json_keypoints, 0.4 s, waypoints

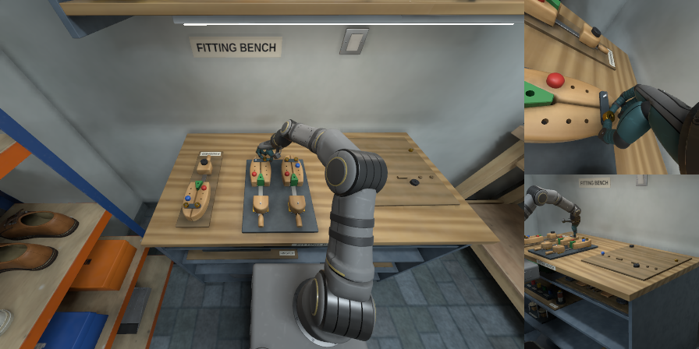R 588 147 60, 0 0 -100, 60 80 0, 6, tips 14 25 90, 16 50 91, 5 36 59. Base. Head 0 49. Camera 18 158 623, 65 0 -76, 0 -100 0
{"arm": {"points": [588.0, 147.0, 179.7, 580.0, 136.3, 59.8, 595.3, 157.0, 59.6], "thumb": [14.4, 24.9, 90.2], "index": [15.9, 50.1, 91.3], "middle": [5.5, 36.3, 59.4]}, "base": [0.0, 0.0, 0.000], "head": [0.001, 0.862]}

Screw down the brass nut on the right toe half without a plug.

{"arm": {"points": [586.6, 145.9, 178.6, 576.0, 145.0, 58.7, 595.9, 145.5, 58.6], "thumb": [15.4, 31.2, 88.3], "index": [15.9, 44.1, 88.3], "middle": [5.5, 36.3, 55.9]}, "base": [0.0, 0.6, 0.000], "head": [-0.006, 0.860]}
